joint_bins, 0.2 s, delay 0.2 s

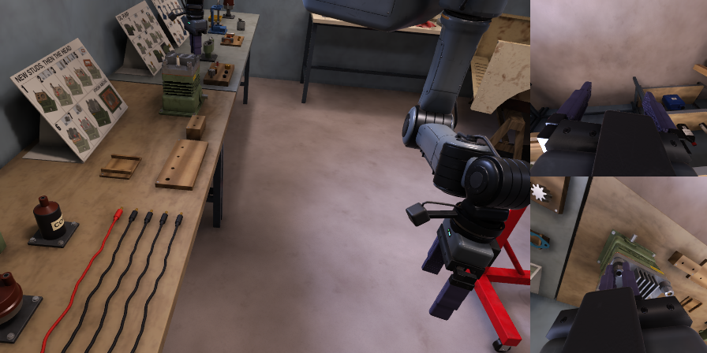R joints 66 125 -122 85 -39 17 -116, -53 -738 219, -1 0 -100, 17 99 0, 16. L joints -3 -2 30 113 20 -105 69, 361 441 193, 13 -4 -99, 87 48 9, 94. Torso joints 627. Base. Camera 881 488 673, -63 -54 -57, -69 72 8

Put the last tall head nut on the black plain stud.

154 136 131 122 103 115 196 0 128 128 128 128 128 129 128 255 129 128 128 128
